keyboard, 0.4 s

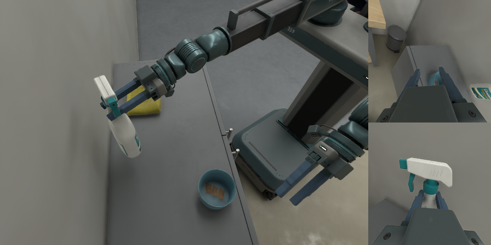R -178 407 305, -81 21 -54, -56 0 83, 31. L 241 504 130, -61 62 -49, -76 -63 15, 50. Camera 681, 0 84 55, 100 0 0

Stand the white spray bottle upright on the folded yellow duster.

R> d2 w90 e5 x30
